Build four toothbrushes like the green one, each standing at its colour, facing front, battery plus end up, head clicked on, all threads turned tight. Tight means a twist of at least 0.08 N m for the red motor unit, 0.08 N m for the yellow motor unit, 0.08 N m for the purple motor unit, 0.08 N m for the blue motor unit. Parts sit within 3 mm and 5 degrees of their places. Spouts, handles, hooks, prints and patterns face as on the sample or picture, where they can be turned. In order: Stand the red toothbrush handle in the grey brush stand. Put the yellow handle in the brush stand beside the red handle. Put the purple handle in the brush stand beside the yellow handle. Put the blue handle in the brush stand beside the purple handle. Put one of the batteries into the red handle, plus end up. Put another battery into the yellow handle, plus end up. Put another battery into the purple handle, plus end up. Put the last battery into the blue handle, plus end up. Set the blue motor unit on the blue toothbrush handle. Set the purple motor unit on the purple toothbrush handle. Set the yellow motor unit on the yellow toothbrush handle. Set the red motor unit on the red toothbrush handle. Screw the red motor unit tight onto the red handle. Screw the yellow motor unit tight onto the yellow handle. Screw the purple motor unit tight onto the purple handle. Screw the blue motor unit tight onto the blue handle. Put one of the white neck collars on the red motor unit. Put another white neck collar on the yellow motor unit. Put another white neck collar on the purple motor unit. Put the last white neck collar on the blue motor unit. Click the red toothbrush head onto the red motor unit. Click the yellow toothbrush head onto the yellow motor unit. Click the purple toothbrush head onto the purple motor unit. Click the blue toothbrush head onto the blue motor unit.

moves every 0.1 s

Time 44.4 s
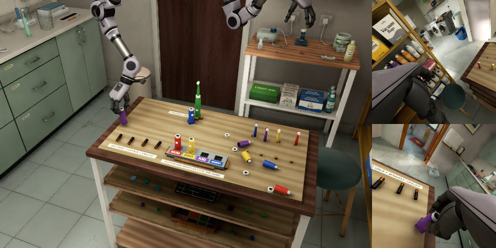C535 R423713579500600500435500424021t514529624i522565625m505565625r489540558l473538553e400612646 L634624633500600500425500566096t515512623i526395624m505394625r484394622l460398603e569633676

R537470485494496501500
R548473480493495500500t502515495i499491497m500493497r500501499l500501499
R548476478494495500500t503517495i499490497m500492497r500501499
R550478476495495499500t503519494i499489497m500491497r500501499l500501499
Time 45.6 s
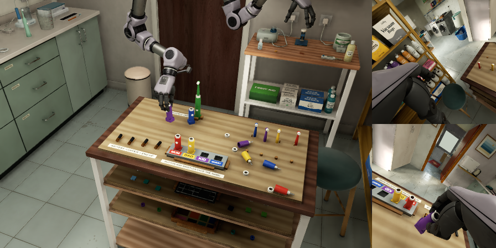C535 R484693553506599492458495409020t515529624i522564626m505564625r488543556l472540551e440638643 L634624633500600500425500566096t515512623i526395624m505394625r484394622l460398603e569633676

R552504472505491498500t502514496
R550506467505491498500t502517495i499491497m500493497
R546506463505491497500t502519494i499490497m500492496
R540506458504492497500i499489497m500491496
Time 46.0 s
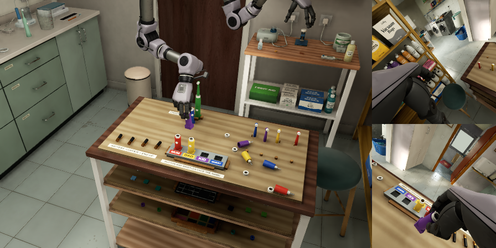C535 R505696541509600500470503405020t515529624i522564625m505564625r488543556l472540551e455644628 L634624633500600500425500566096t515512623i526395624m505394625r484394622l460398603e569633676

R536507454502491498500t502519494
R532512453500491500500
R528518454499491502500
R519524465498491505500
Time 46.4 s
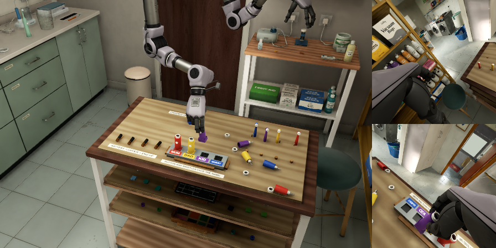C535 R518701522509600503482505402020t515529624i522564625m505564625r488543556l472540551e467644608 L634624633500600500425500566096t515512623i526395624m505394625r484394622l460398603e569633676

R512529478497491508500
R504523491497494507500
R502513497
hold
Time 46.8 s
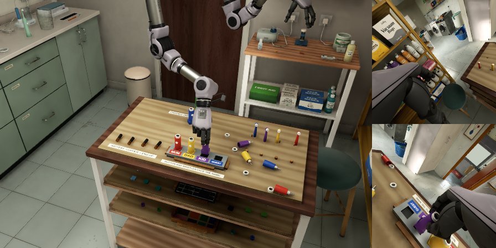C535 R521709515501600501490501400020t515529624i522564625m505564625r488543556l472540551e473642602 L634624633500600500425500566096t515512623i526395624m505394625r484394622l460398603e569633676

Rt502513497i499493498m500494498
R500500501
hold
hold
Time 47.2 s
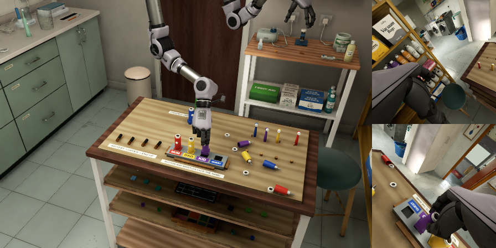C535 R521710516501600500490500400021t515529624i522564625m505564625r488543556l472540551e473642602 L634624633500600500425500566096t515512623i526395624m505394625r484394622l460398603e569633676

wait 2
R500502500499500502500
R500504500499500504500
R501505500498499504500
R500505500498499503500
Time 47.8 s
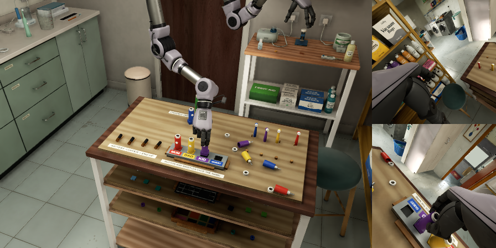C535 R521711515497600499491498400021t515529624i522564625m505564625r488543556l472540551e475642602 L634624633500600500425500566096t515512623i526395624m505394625r484394622l460398603e569633676

R500506500
R500506500
R500506500
R500506501
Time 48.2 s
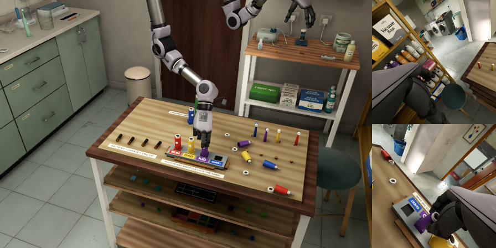C535 R521713515495600498491497400021t515529624i522564625m505564625r488543556l472540551e475642601 L634624633500600500425500566096t515512623i526395624m505394625r484394622l460398603e569633676

R500506500
R500506500
R500506500
R500504500
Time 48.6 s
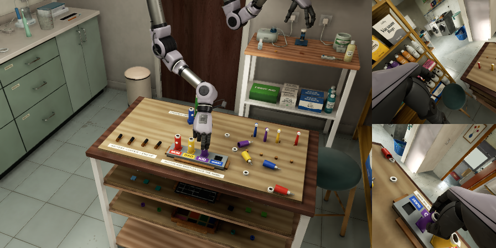C535 R521716515496600498491497400020t515529624i522564625m505564625r488543556l472540551e476642601 L634624633500600500425500566096t515512623i526395624m505394625r484394622l460398603e569633676

R500500500t502514496i499492498
Rt502515495i499491497m500493497
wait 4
R500499500t501513497i499493498m500494498
Rt501505499i500497499m500498499
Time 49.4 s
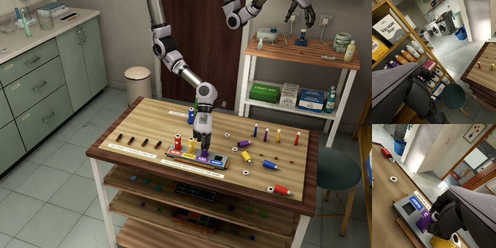C535 R521716515496600498491497400020t515529624i522564625m505564625r488543556l472540551e476642601 L634624633500600500425500566096t515512623i526395624m505394625r484394622l460398603e569633676

Rt500499500i500501500m500501500
hold
Rm500501500
Rt500499500i500501500m500501500
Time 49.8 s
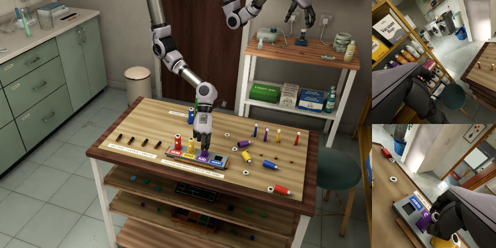C535 R521715515496600498491497400024t515527624i522566625m505565625r488543556l472540551e476642601 L634624633500600500425500566096t515512623i526395624m505394625r484394622l460398603e569633676

Rt500498500i500502500m500503500
Rt500494500i501507500m500506500r500499502l500499502
Rt500491500i501509500m500509500r500499505l500499504
Rt500493500r500499505l501498505
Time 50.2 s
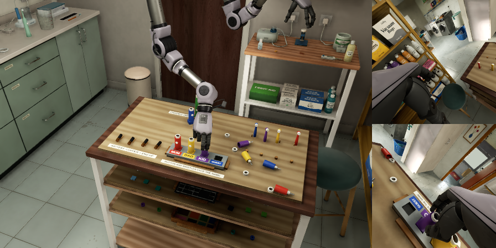C535 R521715515496600498491497400036t515522624i523572625m505572625r488542558l472539553e476642601 L634624633500600500425500566096t515512623i526395624m505394625r484394622l460398603e569633676

Rr500499506l500498505
R500499500r500499505l500499504
R500494500r500499504l500500503
R500488500
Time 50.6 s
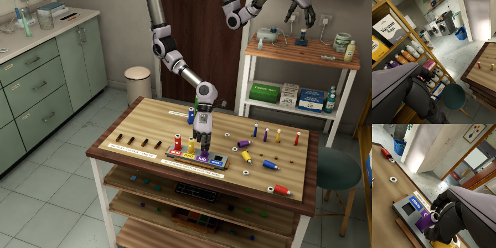C535 R521714515496600498491497400043t514518624i523576625m505575625r489541565l473538558e476642601 L634624633500600500425500566096t515512623i526395624m505394625r484394622l460398603e569633676

R500482501
R499479502
R497480507501493500500
R494485514501486500500
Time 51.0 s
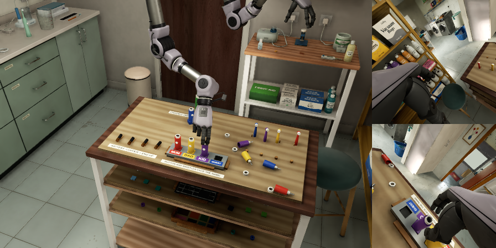C535 R521707516496600498494498400043t514518624i523576625m505575625r489540566l473538559e473643604 L634624633500600500425500566096t515512623i526395624m505394625r484394622l460398603e569633676

R491491524501481500500
R490497531500480500500
R490501535501480500500
R489504537501480500500
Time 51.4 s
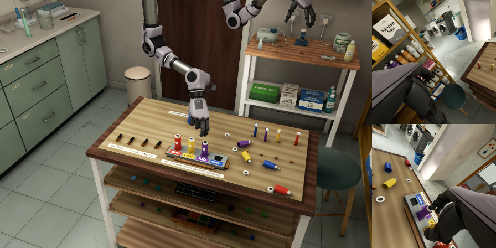C535 R517704528496600498522499402043t514518624i523576625m505575625r489540566l473538559e461644615 L634624633500600500425500566096t515512623i526395624m505394625r484394622l460398603e569633676

R490505536501481499500
R491506536501481499500
R491506536501480500500
R491505535501480500500
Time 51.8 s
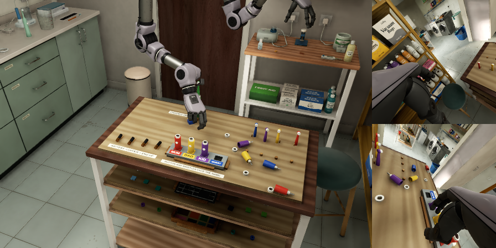C535 R513707543497600498548500412043t514518624i523576625m505575625r489540566l473538559e451643626 L634624633500600500425500566096t515512623i526395624m505394625r484394622l460398603e569633676

R492504534501481499500
R492504534501481499500
R493504533501481500500
R493503532501480500500
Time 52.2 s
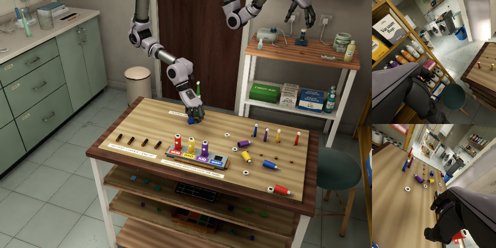C535 R510708557498600498570500429043t514518624i523576625m505575625r489540566l473538559e444641635 L634624633500600500425500566096t515512623i526395624m505394625r484394622l460398603e569633676

R494502531501480500500
R494501531501480500500
R496500530501481499500
R497499530501480499500
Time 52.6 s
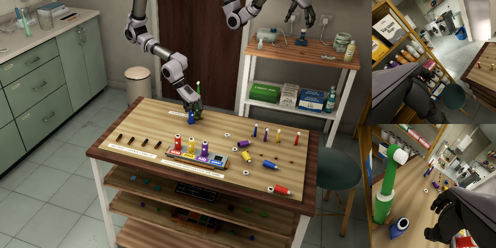C535 R508708570499600498587500451043t514518624i523576625m505575625r489540566l473538559e438638641 L634624633500600500425500566096t515512623i526395624m505394625r484394622l460398603e569633676

R497498529501480500500
R498497527501480500500
R498498522501482500500
R499500518501485500500
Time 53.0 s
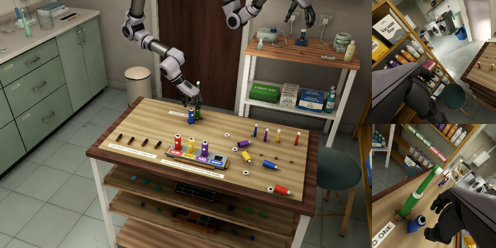C535 R507708581500600499597500476043t514518624i523576625m505575625r489540566l473538559e435636645 L634624633500600500425500566096t515512623i526395624m505394625r484394622l460398603e569633676

R500501511501490500500
R500501505501495500500
hold
hold
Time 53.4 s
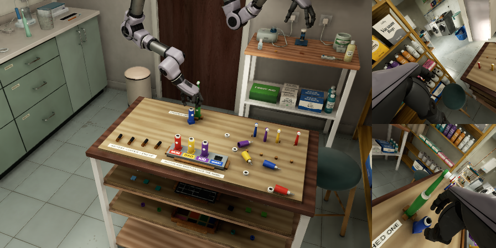C535 R507708584500600500599500486043t514518624i523576625m505575625r489540566l473538559e434636645 L634624633500600500425500566096t515512623i526395624m505394625r484394622l460398603e569633676

hold
R501508500
R501517500501500500500t501501500i500498500m500499500
R501519500t501505500i500495500m500495500
